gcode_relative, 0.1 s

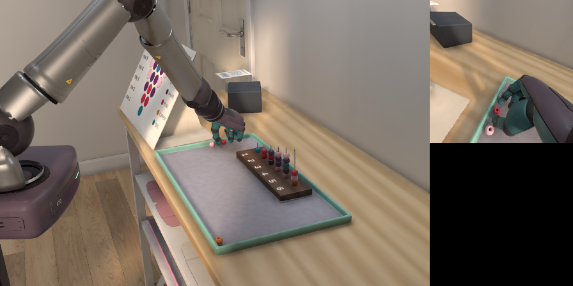R 462 472 21, -17 34 -92, 89 45 0, 11, tips 15 28 124, 15 66 126, 6 43 74, -10 40 66, -21 39 59. Camera 521 -921 598, -6 92 -39, 100 4 -5

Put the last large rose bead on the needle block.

G91 G1 X0.0 Y0.0 Z0.0 A0.0 B0.0 C0.0 S10.1
M100 (thumb) 0.0 1.4 1.0
M100 (index) 0.1 -2.9 0.0
